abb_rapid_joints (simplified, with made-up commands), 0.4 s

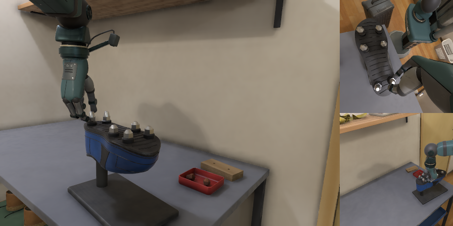R joints -59 14 85 81 -166, 341 421 215, 43 42 -80, -57 -56 -60, 9, tips 15 29 124, 15 62 125, 6 43 74. Torso joints 468. Base. Camera 209 -186 328, 51 84 -17, 86 -51 4
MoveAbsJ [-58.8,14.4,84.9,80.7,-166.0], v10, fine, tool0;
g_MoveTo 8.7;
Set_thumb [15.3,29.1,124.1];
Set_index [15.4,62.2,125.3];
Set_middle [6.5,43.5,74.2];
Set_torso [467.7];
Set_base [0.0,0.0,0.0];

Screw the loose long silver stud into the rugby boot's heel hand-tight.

MoveAbsJ [-60.3,17.3,81.1,81.7,-137.2], v40, fine, tool0;
g_MoveTo 0.0;
Set_thumb [20.4,70.0,103.3];
Set_index [22.8,24.7,104.4];
Set_middle [6.5,43.6,69.1];
